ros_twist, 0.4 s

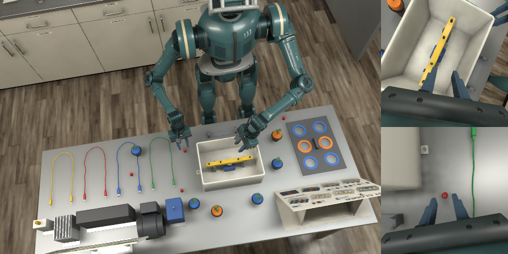R 412 -316 56, 33 6 -94, 17 -99 0, 34. L 515 -48 172, 7 -38 -92, -98 -20 1, 33. Base. Camera 1084 -251 1617, -44 -1 -90, 15 98 -8

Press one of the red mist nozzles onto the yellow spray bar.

right_twist: {linear: {x: 0.015, y: 0.005, z: -0.081}, angular: {x: 0.00, y: -0.01, z: 0.00}}
right_gripper: {position: 0.000}
left_twist: {linear: {x: -0.133, y: 0.178, z: 0.015}, angular: {x: 0.03, y: 0.02, z: 0.59}}
left_gripper: {position: 0.033}
cmd_vel: {linear: {x: 0.000, y: 0.000}, angular: {z: 0.000}}
